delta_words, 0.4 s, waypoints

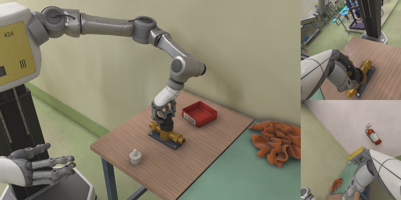R -257 535 577, 71 18 68, 70 -11 -71, 104, tips 9 -10 133, 25 112 135, 7 113 135, -11 113 131. L 39 748 1003, 19 98 10, 90 -21 39, 37, tips 14 -22 134, 27 -75 135, 7 -76 135, -11 -46 60. Base. Camera 1665, -2 55 83, 100 3 0

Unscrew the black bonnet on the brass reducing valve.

R right 0 tipaway 0 L right 1 ccw 40 tipright 1 close 15t501479495i498509497m500510497r500501501 B500500500
